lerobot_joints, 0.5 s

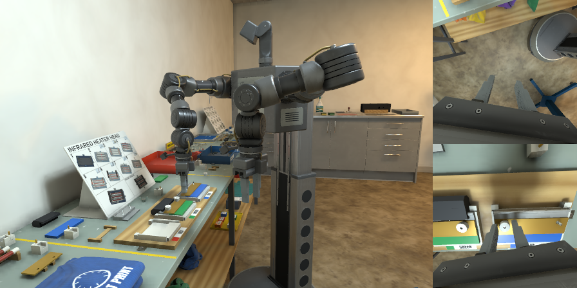R joints 95 -11 -124 85 -56 8 36, 472 34 59, 0 0 -100, -48 -88 0, 30. L joints 110 65 -124 118 -73 0 -107, 412 439 147, 0 0 -100, -93 -37 0, 44. Torso joints 830. Base. Camera 869 1148 461, -43 -88 -18, -90 44 -2
{"right_j1.pos": 94.9, "right_j2.pos": -10.9, "right_j3.pos": -123.8, "right_j4.pos": 85.0, "right_j5.pos": -55.9, "right_j6.pos": 7.8, "right_j7.pos": 35.6, "right_grip.pos": 27, "left_j1.pos": 110.0, "left_j2.pos": 64.7, "left_j3.pos": -123.6, "left_j4.pos": 118.4, "left_j5.pos": -72.6, "left_j6.pos": 0.4, "left_j7.pos": -107.0, "left_grip.pos": 40, "t1.pos": 830.2, "forward.pos": 0.0, "left.pos": 0.0, "turn_left.pos": 0.0}

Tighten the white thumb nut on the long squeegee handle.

{"right_j1.pos": 95.2, "right_j2.pos": -11.1, "right_j3.pos": -124.1, "right_j4.pos": 85.1, "right_j5.pos": -55.5, "right_j6.pos": 7.9, "right_j7.pos": -24.7, "right_grip.pos": 27, "left_j1.pos": 110.1, "left_j2.pos": 64.7, "left_j3.pos": -123.6, "left_j4.pos": 118.4, "left_j5.pos": -72.7, "left_j6.pos": 0.5, "left_j7.pos": -107.0, "left_grip.pos": 40, "t1.pos": 829.4, "forward.pos": 0.0, "left.pos": 0.0, "turn_left.pos": 0.0}
